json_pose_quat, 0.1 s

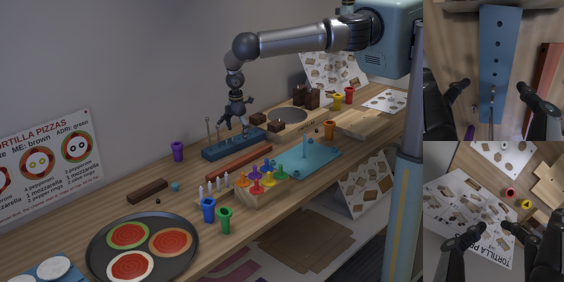R 476 -351 323, 0 0 -100, -64 77 0, 25, tips 0 -22 144, 23 101 131, 0 21 146, -23 98 133. L 512 368 74, 2 0 -100, -99 10 -2, 85, tips 0 52 145, 23 -103 129, 0 -51 147, -23 -101 131. Base. Camera -748 1541 949, 68 -56 -47, -66 -75 -8
{"right": {"position": [0.476, -0.351, 0.323], "rotation": [0.002, 0.342, -0.940, 0.001], "gripper": 0.025, "thumb": [0.000, -0.022, 0.144], "index": [0.023, 0.101, 0.131], "middle": [0.000, 0.021, 0.146], "ring": [-0.023, 0.098, 0.133]}, "left": {"position": [0.512, 0.368, 0.074], "rotation": [0.009, -0.669, 0.743, -0.009], "gripper": 0.085, "thumb": [0.000, 0.052, 0.145], "index": [0.023, -0.103, 0.129], "middle": [0.000, -0.051, 0.147], "ring": [-0.023, -0.101, 0.131]}, "base": [0.000, 0.000, 0.000]}

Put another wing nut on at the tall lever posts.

{"right": {"gripper": 0.026, "thumb": [0.000, -0.022, 0.145], "index": [0.023, 0.104, 0.129], "ring": [-0.023, 0.102, 0.129]}, "left": {"position": [0.511, 0.369, 0.065], "thumb": [0.000, 0.053, 0.145], "index": [0.023, -0.102, 0.129], "ring": [-0.023, -0.103, 0.128]}}
